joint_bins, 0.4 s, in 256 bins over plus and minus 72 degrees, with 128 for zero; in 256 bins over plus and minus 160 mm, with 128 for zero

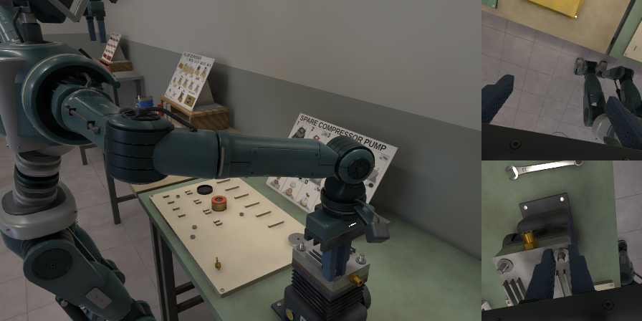R joints 74 93 -83 69 -87 82 -109, 319 -683 191, 0 -2 -100, -100 9 -1, 17. L joints 20 136 2 105 139 -100 12, 283 396 512, 0 0 -100, 0 -100 0, 110. Torso joints 436. Base. Camera -95 -960 605, 55 73 -40, 80 -60 0

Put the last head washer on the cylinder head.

128 128 128 128 128 128 128 75 128 128 128 128 128 128 128 255 128 128 128 128
